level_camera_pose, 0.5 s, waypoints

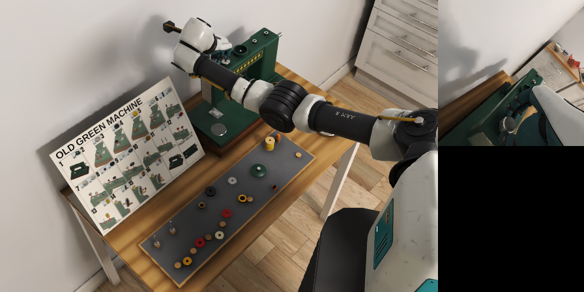R -17 941 1028, 0 100 0, 48 0 88, 22, tips 15 28 125, 24 64 125, 6 65 125, -10 43 56, -22 42 51. Base. Camera 1222, 0 80 61, 100 0 0
R496735507500600500548500588022t500500500i500500500m500500500r500500500l500500500 B500500500

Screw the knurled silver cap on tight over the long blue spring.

R496735507500600500479500598033t500494500i500506500m500505500r500497507l500498506
